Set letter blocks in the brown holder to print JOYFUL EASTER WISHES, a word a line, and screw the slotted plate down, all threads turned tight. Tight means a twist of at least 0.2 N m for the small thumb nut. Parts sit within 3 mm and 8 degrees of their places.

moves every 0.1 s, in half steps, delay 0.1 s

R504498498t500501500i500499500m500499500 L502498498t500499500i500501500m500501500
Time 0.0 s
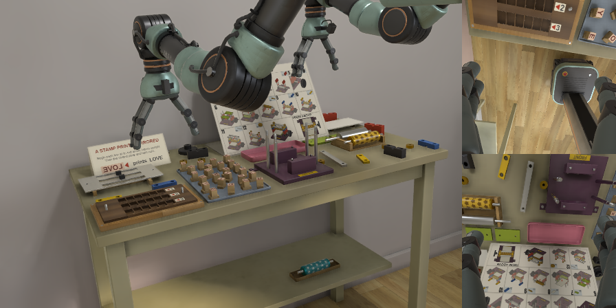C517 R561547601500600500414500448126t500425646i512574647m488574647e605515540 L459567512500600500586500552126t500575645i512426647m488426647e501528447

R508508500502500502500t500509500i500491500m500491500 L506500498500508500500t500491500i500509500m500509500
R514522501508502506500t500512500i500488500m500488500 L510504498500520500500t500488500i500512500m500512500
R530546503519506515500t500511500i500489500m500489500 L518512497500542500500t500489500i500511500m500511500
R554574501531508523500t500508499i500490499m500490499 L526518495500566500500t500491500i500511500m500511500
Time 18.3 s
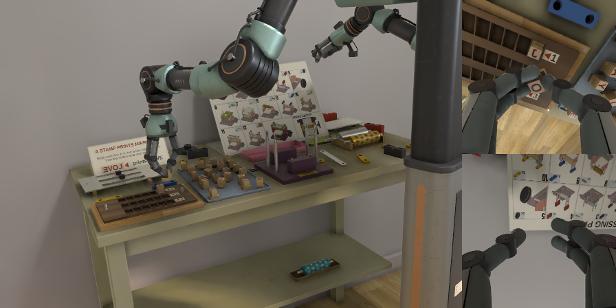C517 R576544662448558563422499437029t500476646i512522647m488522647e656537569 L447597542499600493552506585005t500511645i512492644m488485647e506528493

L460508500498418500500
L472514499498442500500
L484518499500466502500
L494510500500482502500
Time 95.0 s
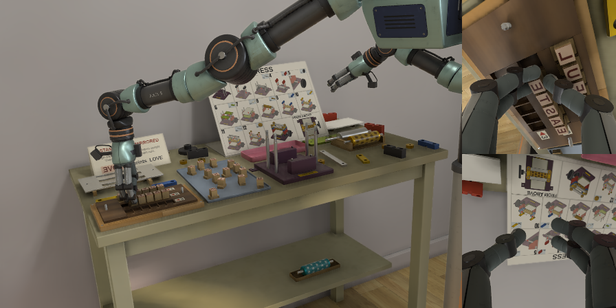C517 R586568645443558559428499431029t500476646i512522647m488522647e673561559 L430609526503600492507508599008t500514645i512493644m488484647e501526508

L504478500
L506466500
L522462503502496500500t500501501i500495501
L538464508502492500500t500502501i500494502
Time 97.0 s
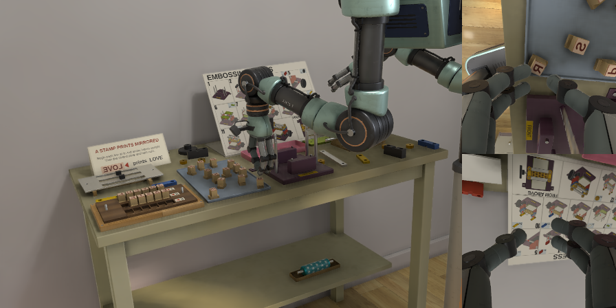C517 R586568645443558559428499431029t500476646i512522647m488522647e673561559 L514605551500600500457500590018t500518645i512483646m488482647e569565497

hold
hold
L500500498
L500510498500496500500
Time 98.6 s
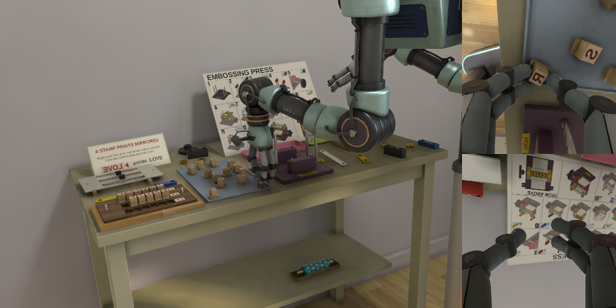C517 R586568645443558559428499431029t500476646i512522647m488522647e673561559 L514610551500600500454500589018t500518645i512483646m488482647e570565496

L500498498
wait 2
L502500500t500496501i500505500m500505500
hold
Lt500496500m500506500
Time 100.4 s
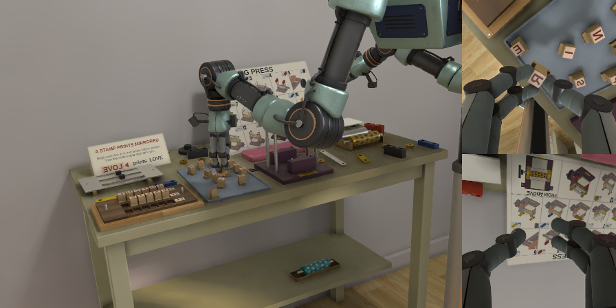C517 R586568645443558559428499431029t500476646i512522647m488522647e673561559 L483597541499600498543502590006t500512644i512486646m488493644e533557484

L394498463500600504500
L398496465500594504500
L398498465500592504500
L404498467500588504500
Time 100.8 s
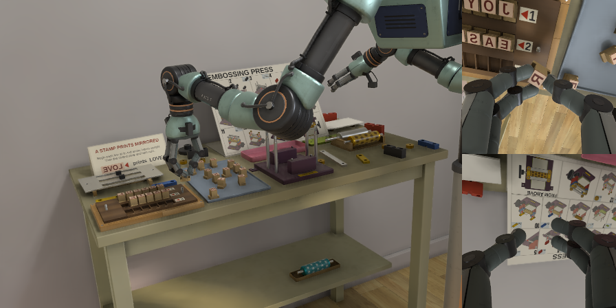C517 R586568645443558559428499431029t500476646i512522647m488522647e673561559 L459597533496600500592504539006t500512644i512486646m488493644e520548481

L406498468500586504500
L408498468502584504500
L416500470502578504500
L419504472500576504500
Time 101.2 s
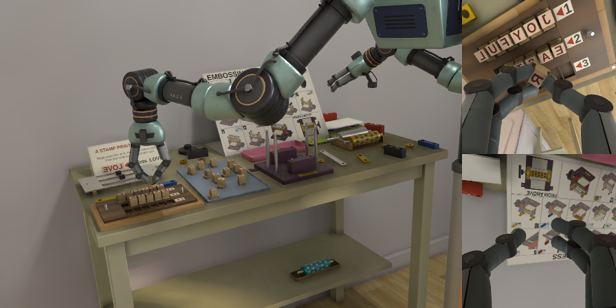C517 R586568645443558559428499431029t500476646i512522647m488522647e673561559 L439597526496600504597505477006t500512644i512486646m488493644e509540486

L437512479500560504500
L457518484500544502500
L482514491500524502500
L496504498
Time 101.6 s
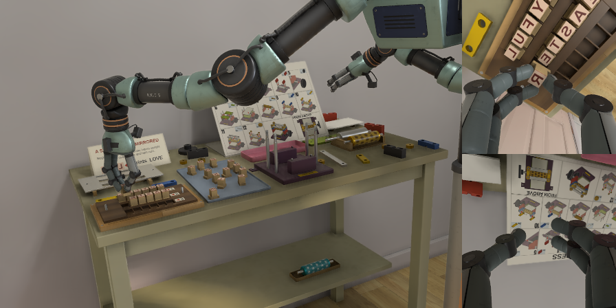C517 R586568645443558559428499431029t500476646i512522647m488522647e673561559 L426601522497600507581507441006t500512644i512486646m488493644e503532493

hold
hold
hold
hold
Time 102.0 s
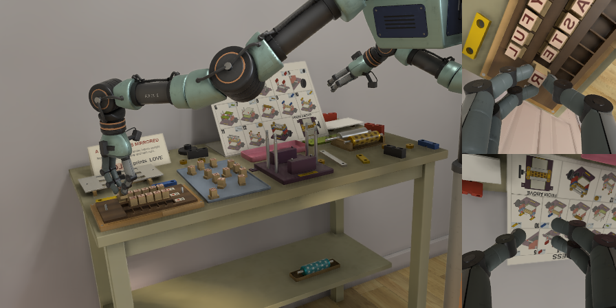C517 R586568645443558559428499431029t500476646i512522647m488522647e673561559 L426601522496600507580507440006t500512644i512486646m488493644e503532493

hold
L506496502
hold
hold
hold
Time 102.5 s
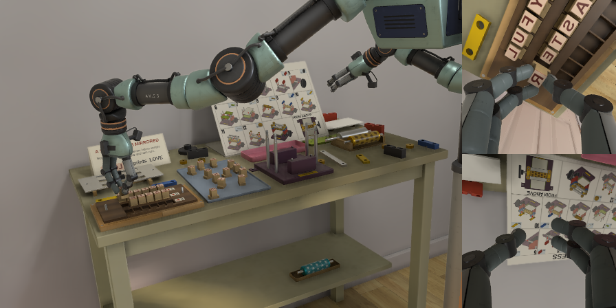C517 R586568645443558559428499431029t500476646i512522647m488522647e673561559 L426601522496600507580507440006t500512644i512486646m488493644e503533493

L502508500500498498500
L502518498502498496500
L504522500
L504520500t500495499i500510496
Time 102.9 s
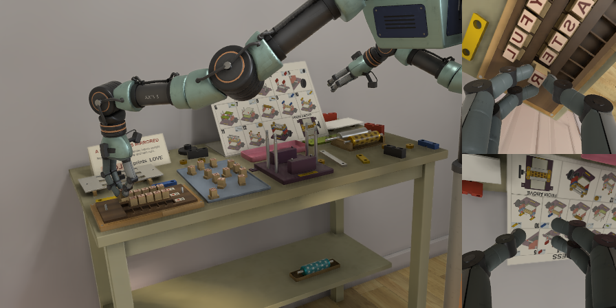C517 R586568645443558559428499431029t500476646i512522647m488522647e673561559 L426604522498600507581506441006t500512644i512486646m488493644e502531495

L504516500
L502512500
L504510500
L502508500
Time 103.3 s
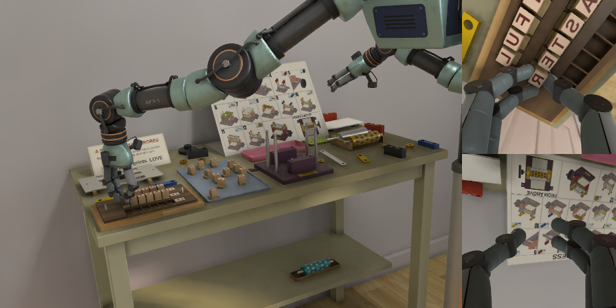C517 R586568645443558559428499431029t500476646i512522647m488522647e673561559 L426608522498600507580506441006t500513646i512487646m488493644e502531497

L502508502t500492497m500501500
hold
hold
hold
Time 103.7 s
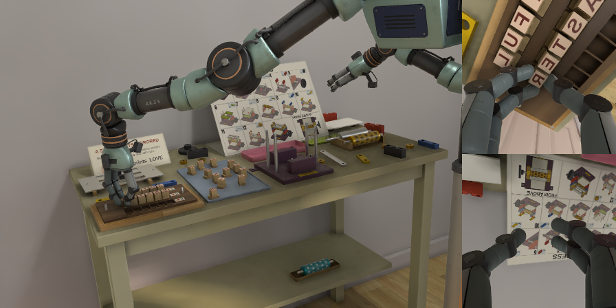C517 R586568645443558559428499431029t500476646i512522647m488522647e673561559 L426609522498600507580506441006t500513645i512487646m488493644e502530497

Lt500495498i500507498
L502496500t500498499i500502499
L502494500t500501500i500499500m500499500
L502492500t500502500i500498500m500498500
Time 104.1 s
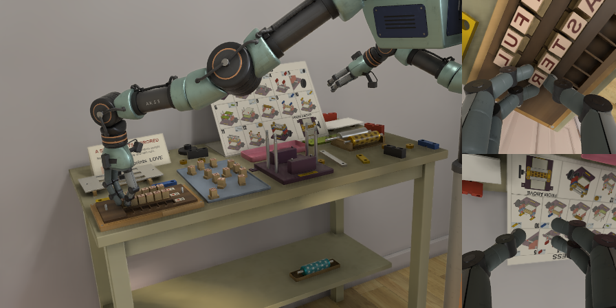C517 R586568645443558559428499431029t500476646i512522647m488522647e673561559 L426609522498600507580506441007t500514645i512485646m488493644e502530497

L504480500t500504500i500497500m500496500
L506466502m500496500
L515458519498506500500
L528462543498512500500t500502500i500501500m500495501
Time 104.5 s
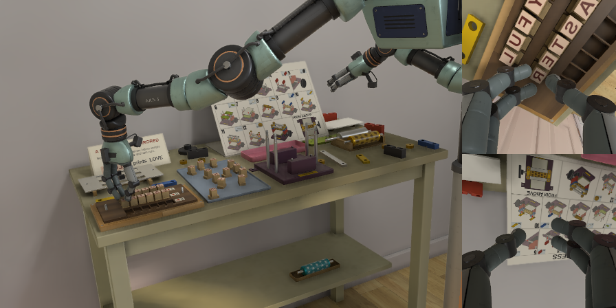C517 R586568645443558559428499431029t500476646i512522647m488522647e673561559 L427603524498600507579506439014t500517645i512483646m488490644e503532495

L548476574498520500500i500501500m500495502
L563492597496526498500i500501500m500495502
L570498613496530498500i500499500m500496501
L572496619496532500500i500499500
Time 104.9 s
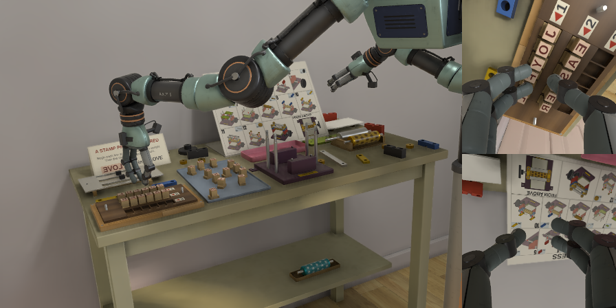C517 R586568645443558559427499431029t500476646i512522647m488522647e673561559 L439601543499600505567504426017t500518645i512484646m488485646e509539502

L574496619496532500500
L574498617496532500500
L572498615498532500500
L571498613498530500500
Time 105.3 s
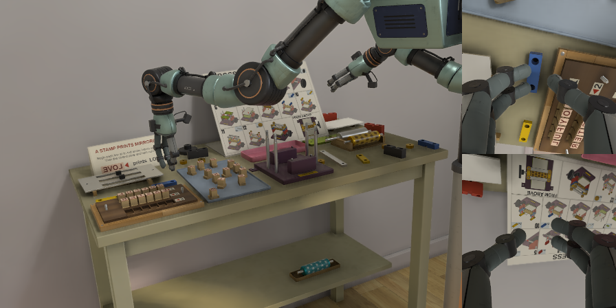C517 R586568645443558559427499431029t500476646i512522647m488522647e673561558 L454601569500600502547502412018t500518645i512483646m488483646e518542519

L561506595496526500500
L546514572498520500500
L526520537500510500500
L513522513500504500500
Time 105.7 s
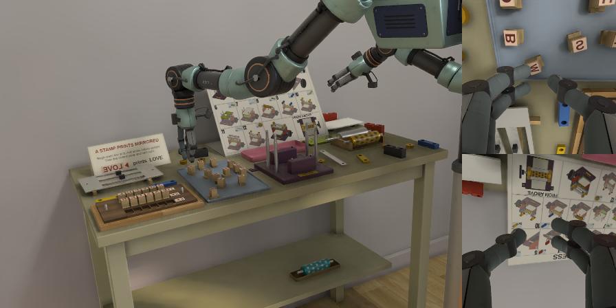C517 R586568645443558559427499431029t500476646i512522647m488522647e673561558 L464603585500600500534500406018t500518645i512483646m488483646e523539531

L504516502
hold
hold
hold
hold
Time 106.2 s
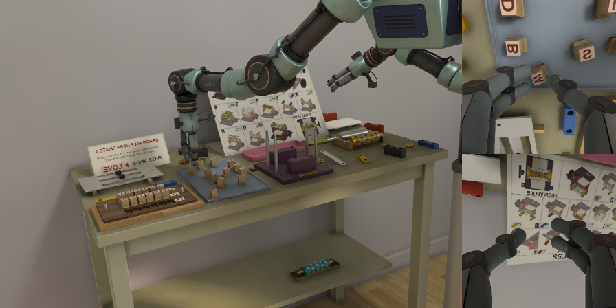C517 R586568645443558559428499431029t500476646i512522647m488522647e673561558 L464606586500600500533500406018t500518645i512483646m488483646e523538532

hold
L498498496
hold
hold
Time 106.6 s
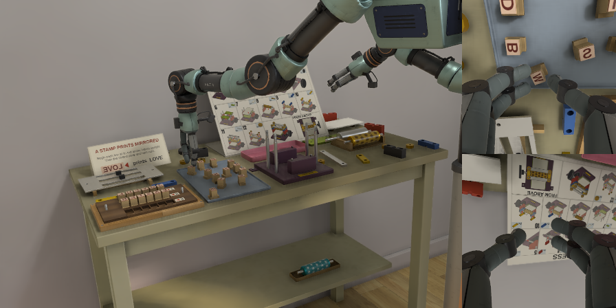C517 R586568645443558559428499431029t500476646i512522647m488522647e673561559 L464606585500600500533500406018t500518645i512483646m488483646e522538532

hold
L504508498500502500500
L506518500
L504520500
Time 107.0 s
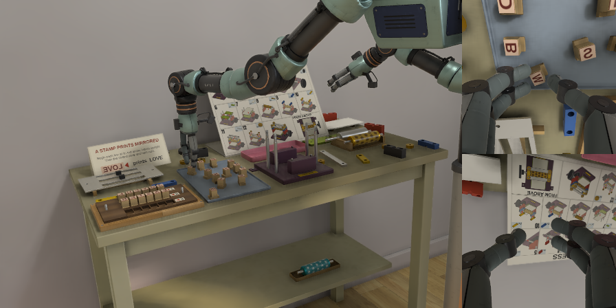C517 R586568645443558559428499431029t500476646i512522647m488522647e673561559 L464608585500600500533500405018t500518645i512483646m488483646e522538532

L502516500
L502508498
hold
hold
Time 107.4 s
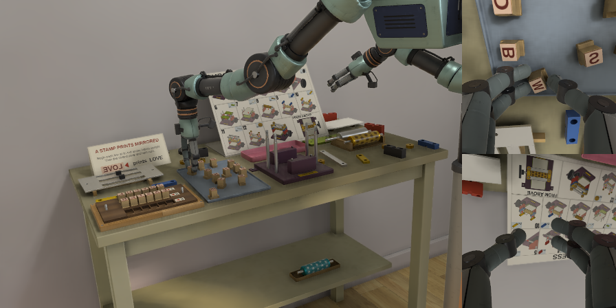C517 R586568645443558559428499431029t500476646i512522647m488522647e673561559 L464610586500600500533500405018t500518645i512483646m488483646e522538532

hold
Lt500495500i500505500m500504500
L502500498
Lt500495500
L502494500t500496500i500504500m500504500
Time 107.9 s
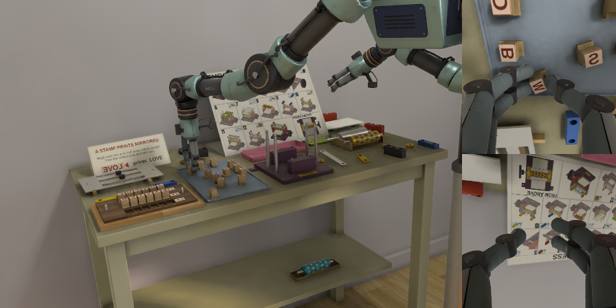C517 R586568645443558559428499431029t500476646i512522647m488522647e673561559 L465611585500600500533500405011t500514646i512487647m488486646e522538532

L502480500t500497499i500501500m500501500
L502464498t500495497i500503498m500504498
L500444492500494500500t500492496i500504498m500507497
L499434484500482502500t500493497
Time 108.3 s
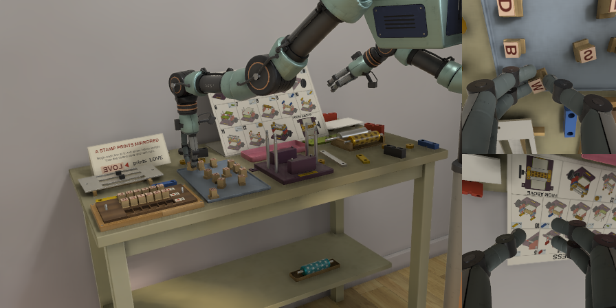C517 R586568645443558559428499431029t500476646i512522647m488522647e673561559 L464603585500600500534500406007t500512645i512490645m488485647e523539531

L496452466502458502500i500503499m500509497
L494476448502434502500
L489490430500412500500
L486496423500400502500i500501500
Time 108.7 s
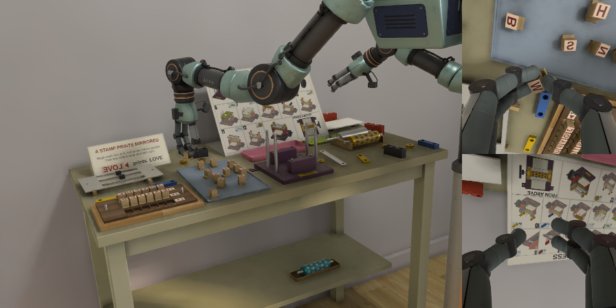C517 R586568645443558559428499431029t500476646i512522647m488522647e673561559 L463597575498600500572501431005t500512644i512493644m488485647e523545522

L486498421500398504500
L488498422500398502500
L486498421500394502500
L486498421498394502500
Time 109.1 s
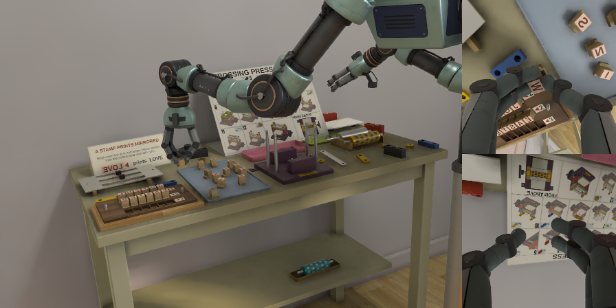C517 R586568645443558559428499431029t500476646i512522647m488522647e673561559 L459597558497600498600503501005t500512644i512493644m488485647e522549509

L488500422498398502500
L486498423498396504500
L486498423496396502500
L488498422496396500500
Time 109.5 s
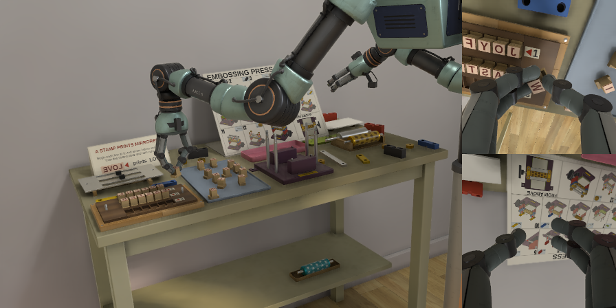C517 R586568645443558559428499431029t500476646i512522647m488522647e673561559 L456597541497600494572506570005t500512644i512493644m488485647e519549496

L488502424496400500500
L489508434498412502500
L492516450498434502500
L496520468498456500500
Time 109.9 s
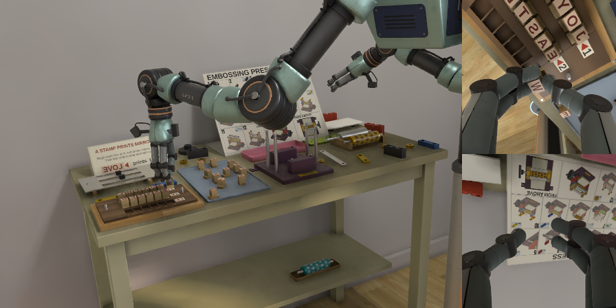C517 R586568645443558559428499431029t500476646i512522647m488522647e673561559 L453599527502600492516508598005t500512644i512493644m488485647e517547485

L499512486500478500500
hold
hold
hold
Lm500510497
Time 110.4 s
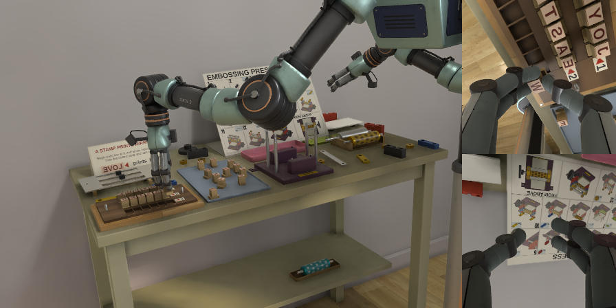C517 R586568645443558559428499431029t500476646i512522647m488522647e673561559 L453601525502600492506508600005t500512645i512493644m488485647e517546484

hold
L504498500
L504498502
hold
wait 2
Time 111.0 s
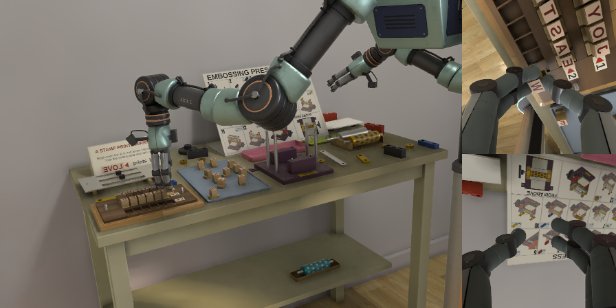C517 R586568645443558559428499431029t500476646i512522647m488522647e673561559 L453601526502600492506508600005t500512645i512493644m488486647e517546484

L502508498500500498500
L502516498498500496500
L502520500
L502520502t500495499i500501500m500510496
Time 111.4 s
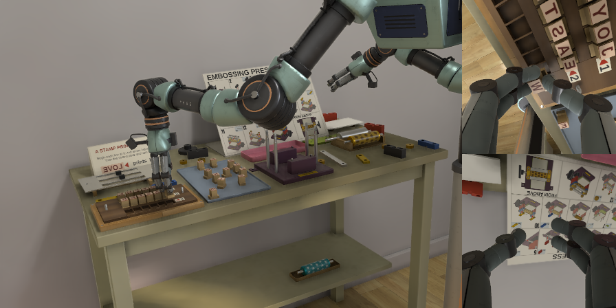C517 R586568645443558559428499431029t500476646i512522647m488522647e673561559 L453604526504600491506509599005t500512645i512493644m488486647e517547486

L502518500
L502514498
L502510498
L502508498t500493497m500510496
